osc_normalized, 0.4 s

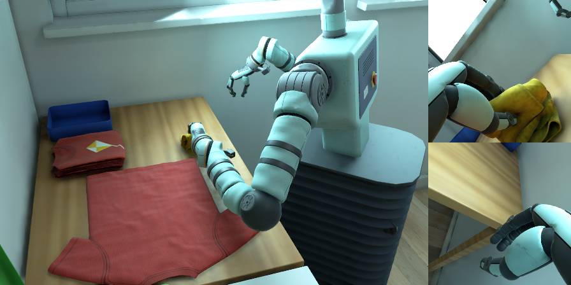R 421 -152 846, 0 0 -100, 94 35 0, 19, tips 13 24 105, 18 56 105, 4 55 105. L 419 173 827, 52 -46 -72, -54 48 -69, 12, tips 12 -26 105, 18 -51 106, 3 -50 106. Base. Camera -192 1156 1536, 41 -74 -53, -88 -48 0

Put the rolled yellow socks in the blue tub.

[0.000, 0.000, 0.000, 0.000, 0.000, 0.000, 0.52, 0.000, 0.000, 0.000, 0.000, 0.000, 0.000, 0.000, 0.000, 0.000, -0.049, 0.032, -0.025, 0.157, 0.180, 0.000, -0.86, 0.000, 0.155, -0.007, -0.002, -0.162, -0.008, 0.003, -0.160, -0.010, 0.000, 0.000, 0.000]
